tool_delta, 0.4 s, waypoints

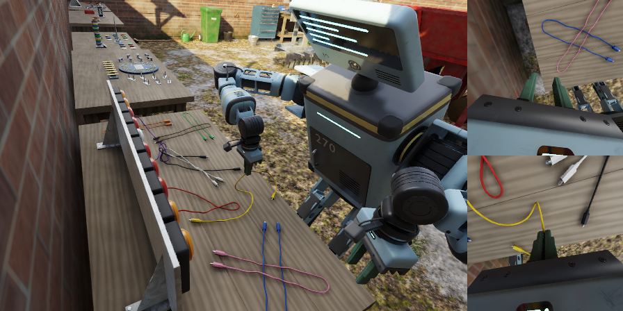R 111 610 777, 7 100 5, -47 -1 88, 3. L 297 458 287, -8 100 -1, -5 1 100, 32. Base. Camera 686, 5 57 82, 100 -9 0

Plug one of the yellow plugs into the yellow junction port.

R505529556500500500497 L500500500 B500500500
